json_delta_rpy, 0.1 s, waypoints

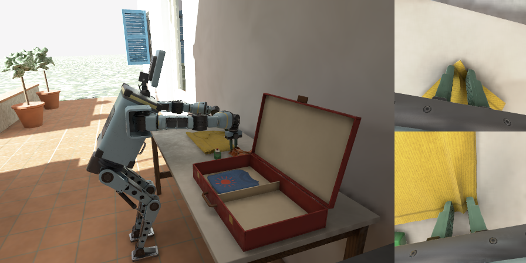R 682 -216 815, 2 -2 -100, 100 0 1, 23. L 798 139 817, 51 -1 -86, -2 -100 0, 21. Base. Camera -64 -1702 1480, 29 90 -31, 95 -32 -3

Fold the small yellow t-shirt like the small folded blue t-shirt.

{"right": {"position": {"x": -3.7, "y": 0.1, "z": -4.6}, "rotation": {"roll": 0.3, "pitch": 0.4, "yaw": -0.6}, "grip": 0.12}, "left": {"position": {"x": -0.7, "y": 0.9, "z": -4.0}, "rotation": {"roll": 0.0, "pitch": 0.0, "yaw": -0.3}, "grip": 0.11}, "base": {"forward": 0.3, "left": 0.0, "turn_left": 0.0}}
